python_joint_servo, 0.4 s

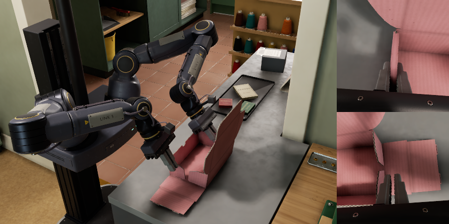R joints 43 54 76 117 -94 67 72, 492 -141 87, 45 10 -89, 3 -100 -9, 5. L joints 29 62 58 118 -126 68 98, 531 105 37, 68 0 -74, 3 -100 2, 9. Torso joints 517. Base. Camera 1002 -900 888, -47 69 -55, 84 54 -4
right.servo_j([0.746, 0.951, 1.325, 2.039, -1.649, 1.165, 1.249])
right.gripper.move(0.005)
left.servo_j([0.506, 1.080, 1.010, 2.067, -2.206, 1.184, 1.706])
left.gripper.move(0.009)
torso.move(0.517)
base.move(0.000, 0.000, 0.000)

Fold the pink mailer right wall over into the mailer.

right.servo_j([1.078, 1.109, 1.466, 1.753, -1.294, 1.136, 0.626])
right.gripper.move(0.000)
left.servo_j([0.563, 1.095, 1.020, 2.075, -2.244, 1.128, 1.735])
left.gripper.move(0.004)
torso.move(0.515)
